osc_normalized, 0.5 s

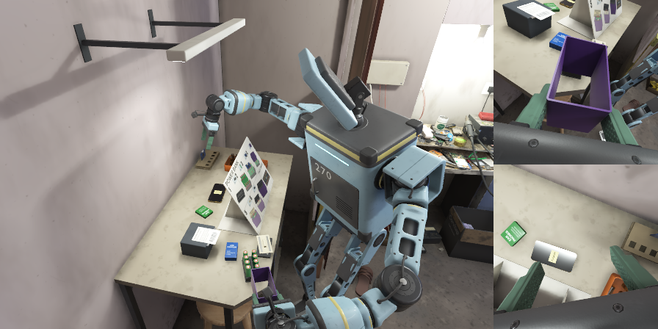R 389 -585 265, 28 -6 -96, -13 -99 2, 88. L 530 207 143, -27 -82 -50, -95 32 -1, 59. Base. Camera 833 641 973, -40 -73 -55, -87 49 -1

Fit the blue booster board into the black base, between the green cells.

[-0.335, -0.629, -0.171, 0.010, -0.029, -0.367, -0.60, 0.000, 0.000, 0.000, 0.000, 0.000, 0.000, 0.09, 0.000, 0.000, 0.000]
